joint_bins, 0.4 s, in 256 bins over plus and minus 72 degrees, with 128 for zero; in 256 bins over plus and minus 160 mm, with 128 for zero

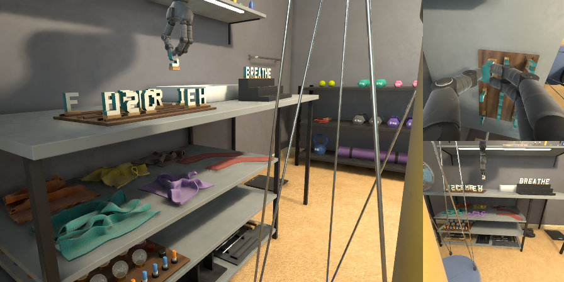R joints 90 35 -108 109 -70 -14 -23, 734 -134 1019, 15 1 -99, -98 -9 -15, 11, tips 0 -32 177, 15 1 172, -15 2 173. Torso joints 911. Base. Camera -118 645 906, 64 -74 -21, -76 -65 -2

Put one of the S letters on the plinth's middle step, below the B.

128 148 123 135 134 123 112 0 128 128 128 128 128 128 128 128 128 136 128 128 128
